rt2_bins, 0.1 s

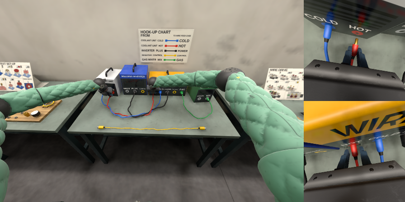R 989 38 857, 51 2 -86, 3 -100 0, 32. L 924 447 857, 45 -3 -89, -7 -100 0, 16. Base. Head 3 40. Camera 151 9 1472, 75 4 -66, 5 -100 0

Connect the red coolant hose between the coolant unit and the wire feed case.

0 128 128 128 128 128 128 182 130 128 128 128 130 127 255 128 128 128 128 128
